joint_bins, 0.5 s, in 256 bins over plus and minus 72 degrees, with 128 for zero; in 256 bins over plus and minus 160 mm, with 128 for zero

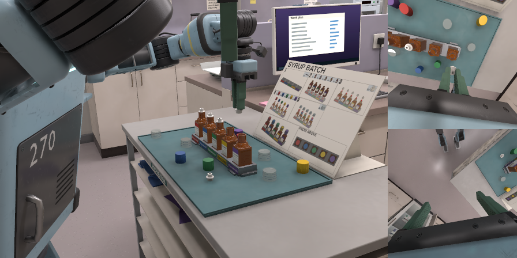R joints 126 18 -73 84 -69 115 -107, 426 -75 401, 0 0 -100, 0 100 0, 110. L joints 98 60 -70 104 -88 106 72, 450 340 207, 0 -1 -100, 46 -89 1, 11. Torso joints 495. Base. Camera 425 -631 457, -10 95 -31, 100 9 -5

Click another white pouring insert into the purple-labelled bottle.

128 128 128 128 128 128 128 255 127 128 128 125 126 127 125 0 128 128 128 128
